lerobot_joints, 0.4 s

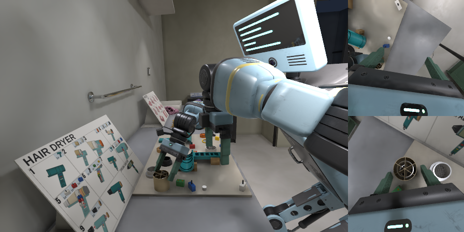R joints 126 -7 -95 63 -98 54 -158, 618 186 65, 35 45 -82, 79 -61 1, 75. L joints 153 57 -94 117 -67 101 -98, 430 265 202, -1 0 -100, -34 94 0, 110. Torso joints 291. Base. Camera 441 748 424, 21 -95 -23, -98 -21 -5
{"right_j1.pos": 126.3, "right_j2.pos": -6.6, "right_j3.pos": -94.9, "right_j4.pos": 63.3, "right_j5.pos": -98.5, "right_j6.pos": 53.6, "right_j7.pos": -158.2, "right_grip.pos": 68, "left_j1.pos": 152.6, "left_j2.pos": 57.3, "left_j3.pos": -93.5, "left_j4.pos": 117.2, "left_j5.pos": -66.6, "left_j6.pos": 100.9, "left_j7.pos": -98.5, "left_grip.pos": 100, "t1.pos": 290.5, "forward.pos": 0.0, "left.pos": 0.0, "turn_left.pos": 0.0}

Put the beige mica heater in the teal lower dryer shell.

{"right_j1.pos": 124.3, "right_j2.pos": -6.5, "right_j3.pos": -96.1, "right_j4.pos": 63.4, "right_j5.pos": -100.2, "right_j6.pos": 51.5, "right_j7.pos": -157.5, "right_grip.pos": 68, "left_j1.pos": 152.6, "left_j2.pos": 57.3, "left_j3.pos": -93.5, "left_j4.pos": 117.2, "left_j5.pos": -66.6, "left_j6.pos": 100.9, "left_j7.pos": -98.5, "left_grip.pos": 100, "t1.pos": 290.5, "forward.pos": -0.1, "left.pos": -0.2, "turn_left.pos": 0.0}
